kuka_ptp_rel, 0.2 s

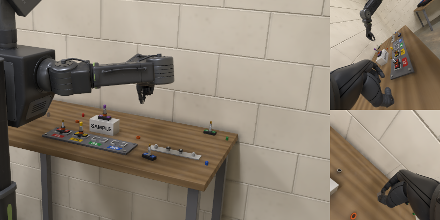R joints 102 61 -108 109 61 -58 59, 561 -266 1026, 1 -1 -100, 100 -1 1, 3, tips 13 28 105, 13 50 106, 5 38 53, -8 36 47, -18 35 43. L joints 97 76 -123 130 91 -20 -22, 387 169 951, 9 -19 -98, -42 88 -22, 16, tips 14 -19 91, 14 -59 91, 5 -37 62, -8 -34 56, -18 -33 50. Torso joints 761. Base. Camera -1048 -973 1567, 89 33 -31, 37 -93 5

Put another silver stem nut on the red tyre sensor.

R: PTP_REL {A1 0.20, A2 -2.28, A3 0.77, A4 5.50, A5 -0.68, A6 -1.22, A7 1.61}
R: GRIP(0.0)
L: PTP_REL {A1 -0.05, A2 -0.02, A3 -0.03, A4 -0.03, A5 -0.03, A6 0.06, A7 -0.02}
L: GRIP(16.5)
